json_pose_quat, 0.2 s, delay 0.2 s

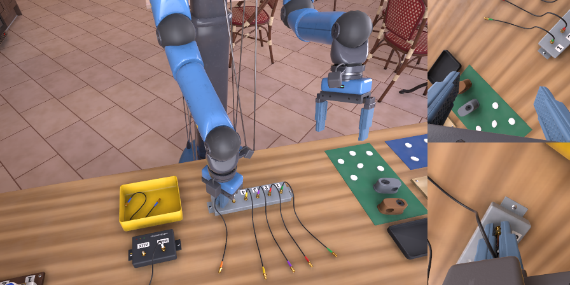R 534 -192 36, 0 0 -100, -84 -54 0, 8. L 566 99 233, 41 -10 -91, -85 -39 -35, 94. Camera 924 -349 688, -66 23 -71, 34 94 -1
{"right": {"position": [0.534, -0.192, 0.036], "rotation": [0.001, -0.878, 0.479, 0.002], "gripper": 0.008}, "left": {"position": [0.566, 0.099, 0.233], "rotation": [0.078, -0.808, 0.547, -0.203], "gripper": 0.094}}

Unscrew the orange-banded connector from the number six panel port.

{"right": {"position": [0.534, -0.192, 0.037], "rotation": [0.000, -0.999, 0.053, 0.001], "gripper": 0.006}}
